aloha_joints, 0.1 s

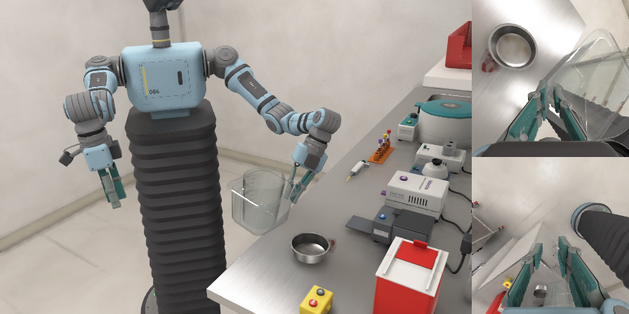R joints 77 -5 36 7 -112 -88, 563 -141 246, 1 12 -99, -100 -10 -2, 28. L joints 45 31 63 52 -109 -12, 483 324 141, 9 -45 -89, -16 -88 44, 11. Torso joints 487. Camera 1411 38 708, -90 13 -42, 16 99 -5
[0.784, 0.532, 1.097, 0.907, -1.908, -0.212, 0.09, 1.346, -0.082, 0.626, 0.115, -1.954, -1.545, 0.24, 0.487]

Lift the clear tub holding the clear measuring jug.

[0.835, 0.417, 1.082, 0.835, -1.891, -0.161, 0.00, 1.354, -0.085, 0.629, 0.150, -1.962, -1.755, 0.24, 0.487]
